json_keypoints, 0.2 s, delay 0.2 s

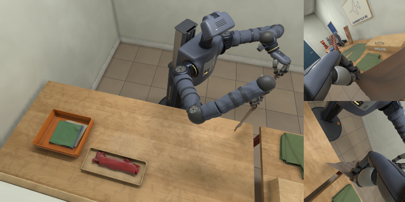R 479 -149 370, 47 0 -88, -68 64 -36, 0, tips 13 40 125, 21 48 125, 3 48 126, -13 47 121, -28 49 109. L 478 128 370, 38 -20 -90, -92 -1 -39, 0, tips 14 -39 125, 22 -51 126, 4 -48 125, -13 -47 122, -27 -49 109. Base. Camera 486 -871 1219, -39 37 -85, 70 71 -1
{"right": {"points": [421.6, -149.4, 476.0, 485.3, -155.8, 374.0, 471.8, -143.0, 366.8], "thumb": [13.0, 40.1, 124.7], "index": [20.8, 48.5, 125.0], "middle": [3.2, 48.5, 126.2], "ring": [-12.6, 46.7, 121.2], "little": [-28.0, 49.4, 109.3]}, "left": {"points": [431.6, 151.4, 478.3, 468.5, 127.5, 366.2, 486.9, 127.7, 374.0], "thumb": [14.4, -39.4, 125.4], "index": [21.6, -50.8, 125.8], "middle": [4.0, -47.7, 125.3], "ring": [-12.5, -47.0, 121.6], "little": [-27.3, -49.2, 108.7]}, "base": [0.0, 0.0, 0.000]}

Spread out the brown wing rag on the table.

{"right": {"points": [420.9, -149.5, 476.2, 484.8, -156.0, 374.4, 471.2, -143.0, 367.0], "thumb": [16.7, 58.1, 118.3], "index": [19.4, 39.4, 121.7], "middle": [4.8, 42.3, 123.4], "ring": [-12.6, 47.4, 122.1]}, "left": {"points": [431.0, 151.3, 478.7, 467.9, 127.4, 366.5, 486.5, 127.6, 374.5], "thumb": [16.6, -60.0, 117.9], "index": [19.9, -38.6, 121.1], "middle": [4.6, -43.2, 123.1], "ring": [-12.5, -47.1, 121.5], "little": [-27.2, -49.1, 108.8]}, "base": [-34.8, -3.9, 0.236]}
